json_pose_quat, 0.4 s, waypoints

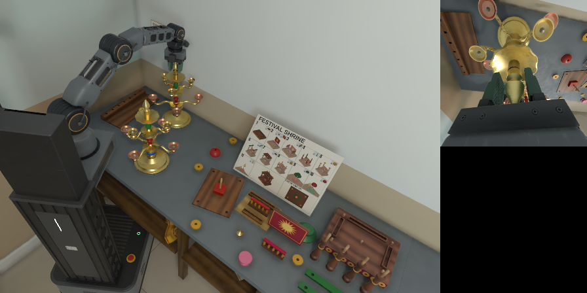R 568 -309 1099, 0 0 -100, -21 -98 0, 40. Base. Camera -755 -570 1879, 71 -1 -70, 8 -99 9
{"arm": {"position": [0.568, -0.309, 1.099], "rotation": [0.002, -0.994, 0.107, 0.001], "gripper": 0.040}, "base": [0.000, 0.000, 0.000]}

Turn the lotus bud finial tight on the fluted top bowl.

{"arm": {"rotation": [0.001, -0.949, -0.314, 0.001]}}
